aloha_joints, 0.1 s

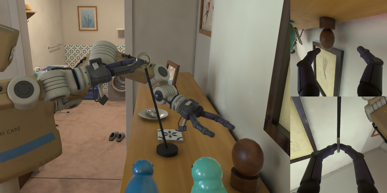R joints 117 -15 -97 61 7 -8 28, 442 294 1669, 32 93 19, -94 33 0, 0, tips 0 -8 145, 0 7 146. L joints 131 0 126 92 56 -36 95, 623 459 1472, 97 -1 -25, -2 99 -12, 100, tips 0 59 146, 0 -58 147. Torso joints 764. Camera 980 -194 1797, -69 66 -30, 69 72 1
[2.292, -0.006, 2.196, 1.602, 0.975, -0.621, 1.656, 0.80, 0.000, 0.059, 0.146, 0.000, -0.058, 0.147, 2.038, -0.260, -1.691, 1.057, 0.125, -0.137, 0.495, 0.00, 0.000, -0.008, 0.145, 0.000, 0.007, 0.146, 0.764]

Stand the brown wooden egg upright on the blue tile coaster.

[2.200, 0.099, 2.190, 1.313, 1.102, -0.522, 1.581, 0.80, 0.000, 0.059, 0.146, 0.000, -0.059, 0.147, 2.038, -0.259, -1.691, 1.058, 0.127, -0.137, 0.495, 0.00, 0.000, 0.001, 0.141, 0.000, -0.005, 0.141, 0.765]
